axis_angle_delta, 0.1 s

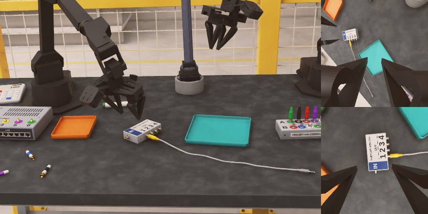R 359 -200 880, -21 20 -96, 70 71 0, 66. L 256 55 1029, 11 -28 -95, -56 77 -29, 26. Camera 1511 -137 1389, -92 2 -39, 4 100 -4

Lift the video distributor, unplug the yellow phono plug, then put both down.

right position: 0.2 0.3 -1.0; rotation: 0.10 0.27 -0.96 2.0
left position: 0.0 0.0 -0.1; rotation: -0.50 -0.03 0.87 1.8; gripper: 2.6
